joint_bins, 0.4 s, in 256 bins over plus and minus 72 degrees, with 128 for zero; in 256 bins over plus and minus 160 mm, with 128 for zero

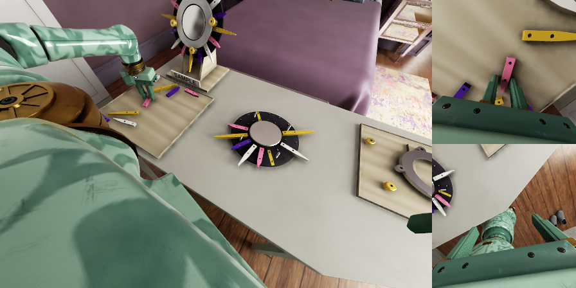R joints 122 43 -74 129 -111 129 -136, 383 -155 256, 0 0 -100, 0 -100 0, 110. L joints 99 106 -101 96 115 -86 54, 329 627 20, -1 0 -100, -64 77 0, 24. Torso joints 174. Base. Head 48 57. Camera 191 52 456, 36 40 -84, 74 -67 0

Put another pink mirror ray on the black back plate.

128 128 128 128 128 128 128 255 128 128 128 128 128 129 128 1 128 128 128 128 128 128
